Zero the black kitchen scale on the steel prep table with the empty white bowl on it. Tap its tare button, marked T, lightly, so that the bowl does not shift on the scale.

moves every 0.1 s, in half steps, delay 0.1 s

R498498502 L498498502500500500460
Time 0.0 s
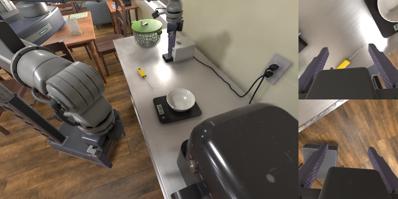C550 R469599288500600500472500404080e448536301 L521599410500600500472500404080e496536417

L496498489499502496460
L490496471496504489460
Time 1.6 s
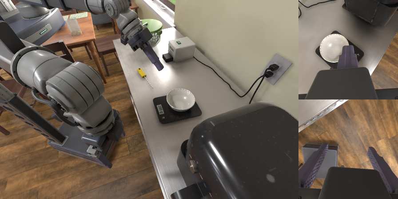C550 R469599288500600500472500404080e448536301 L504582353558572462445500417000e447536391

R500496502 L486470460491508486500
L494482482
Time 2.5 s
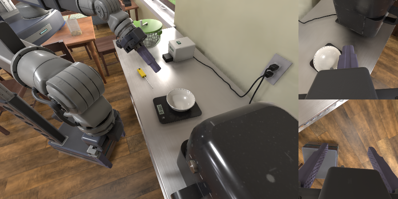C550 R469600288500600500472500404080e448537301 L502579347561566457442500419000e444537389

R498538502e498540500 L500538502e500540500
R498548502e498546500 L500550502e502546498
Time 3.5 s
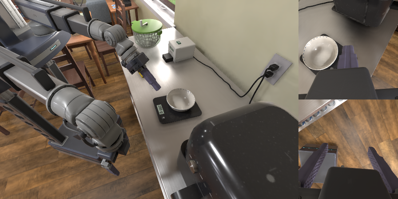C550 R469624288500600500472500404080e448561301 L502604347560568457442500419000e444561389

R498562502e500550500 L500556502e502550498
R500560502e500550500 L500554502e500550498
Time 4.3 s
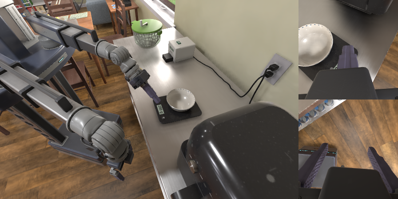C550 R469644288500600500472500404080e448581301 L502624347560568457442500419000e444581389

R498552500e500550500 L500546502e498550502
R500540500e500542500 L500536502e495542503
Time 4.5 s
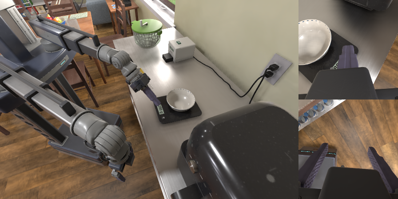C550 R469649288500600500472500404080e448586301 L502628347560567457442500419000e444586389

R500524500e500528500 L498522502e498528502
hold
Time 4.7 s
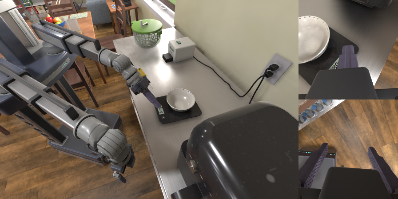C550 R469652288500600500472500404080e448589301 L502631347561567457442500419000e444589389

hold
hold
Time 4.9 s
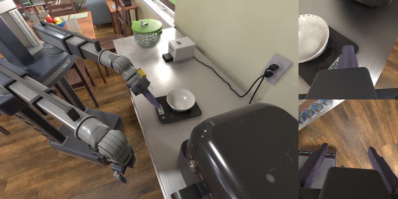C550 R469652288500600500472500404080e448589301 L502631347561567457442500419000e444589389

hold
L509512496507500508500
L517528489511500515500
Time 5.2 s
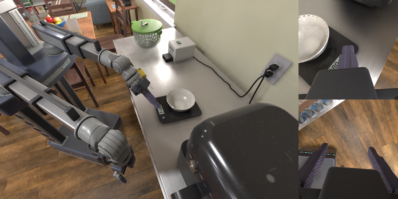C550 R469652288500600500472500404080e448589301 L502631347561567457442500419000e445589389

L526542485517500524500
L526548483520500529500
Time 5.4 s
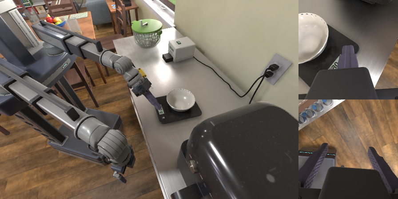C550 R469652288500600500472500404080e448589301 L504635346557572460442500419000e450589385

L526548485522500531500
L519544486522500531500
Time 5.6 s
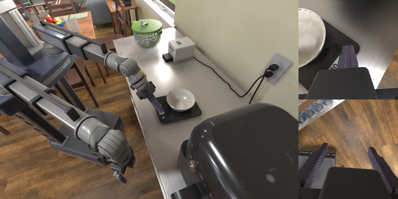C550 R469652288500600500472500404080e448589301 L507640344549580465442500419000e458589380

L512536492520500529500
L505528497517500524500
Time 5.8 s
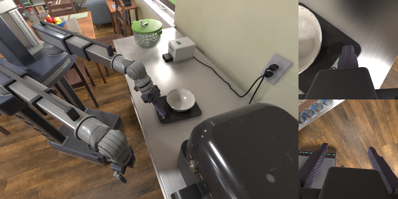C550 R469652288500600500472500404080e448589301 L509644343541587471442500419000e464589375

L500522502516500522500
L498516502514500519500
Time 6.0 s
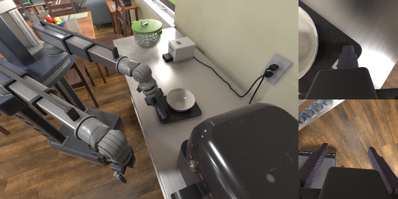C550 R469652288500600500472500404080e448589301 L509647343534591476442500419000e469589372

L500510502
L500502502
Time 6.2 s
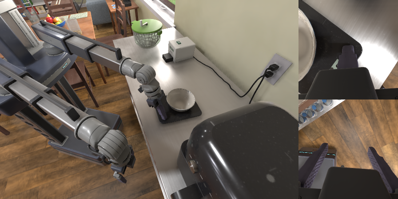C550 R469652288500600500472500404080e448589301 L509648343528594480442500419000e472589370

L500494502495500495500
L498486502489500485540
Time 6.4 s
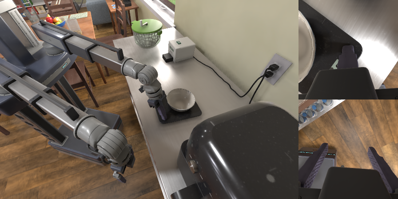C550 R469652288500600500472500404080e448589301 L509648343528594481442500419000e471589370

L491472506483500476540
L481460514478500469540
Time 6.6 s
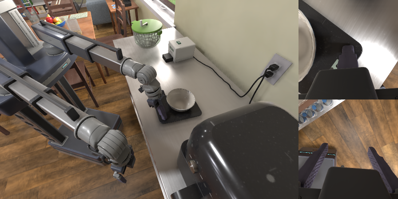C550 R469652288500600500472500404080e448589301 L509647343533592477442500419000e467589373

L468452524477500466540
L458448532477500466540
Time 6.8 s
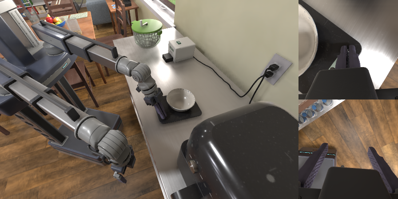C550 R469652288500600500472500404080e448589301 L507643344542586470442500419012e458589379

L447444538477500466540
L440440542476500468540
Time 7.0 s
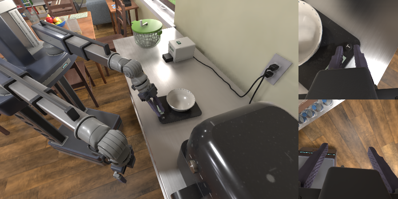C550 R469652288500600500472500404080e448589301 L503639347551578464442500419030e448589386

L442446541479500473540
L452456535484500478536
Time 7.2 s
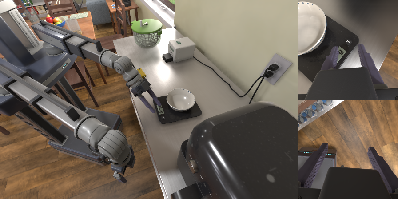C550 R469652288500600500472500404080e448589301 L497633351558570459442500419048e438589393

L473472521
L488488510
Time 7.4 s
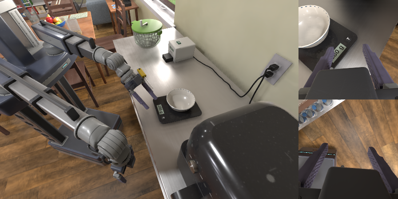C550 R469652288500600500472500404080e448589301 L493630354563564456442500419066e433589397

L500496502498500498500
hold
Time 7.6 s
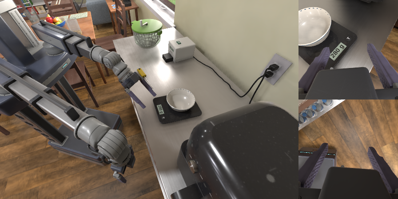C550 R469652288500600500472500404080e448589301 L492629355563563455442500419079e432589398

hold
L500498502500500500500
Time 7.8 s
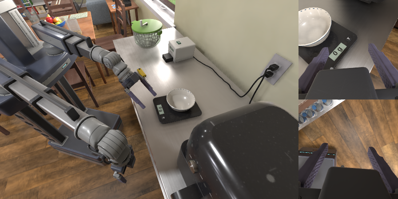C550 R469652288500600500472500404080e448589301 L492629355563563455442500419079e432589398

hold
hold
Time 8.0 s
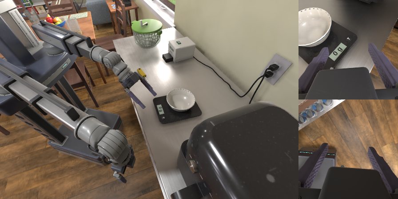C550 R469652288500600500472500404080e448589301 L493629355563563455442500419079e432589398

hold
hold
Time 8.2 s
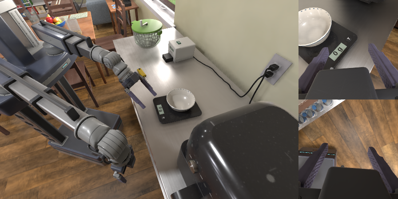C550 R469652288500600500472500404080e448589301 L493629355563563455442500419079e432589398

hold
hold
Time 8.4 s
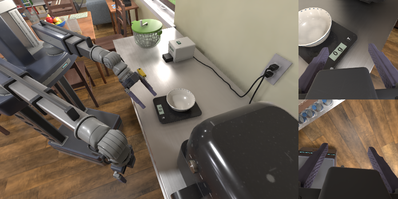C550 R469652288500600500472500404080e448589301 L493629355563563455442500419079e432589398

done
